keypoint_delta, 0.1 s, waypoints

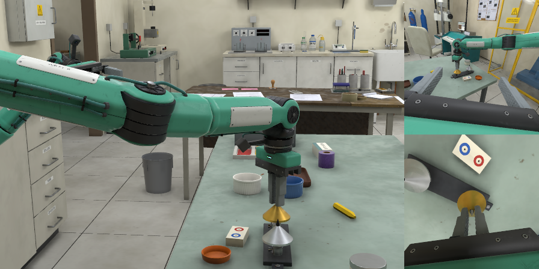R 170 423 1183, 0 100 0, -52 0 86, 13. L -282 161 1474, 72 7 -69, -70 9 -71, 110. Camera 509, 0 22 98, 100 1 0

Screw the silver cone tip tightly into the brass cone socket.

R500501500500499499500499499 L500500499501500501501500501
